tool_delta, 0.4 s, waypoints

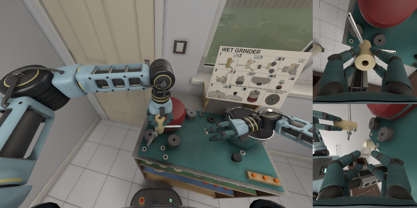R 238 426 214, -91 39 -11, 37 91 21, 22, tips 19 -17 131, 19 22 131, -19 13 130, -19 -13 130. L 14 375 254, 0 100 1, 99 0 13, 18, tips 19 18 130, 19 -17 130, -19 -16 130, -19 16 130. Base. Camera 1444, 0 73 68, 100 0 0

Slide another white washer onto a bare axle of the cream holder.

R544458600545505542486t500502499i500496499m500500500r500500500 L500500499500500500485t498476489i505539474m505538474r505462474 B500500500
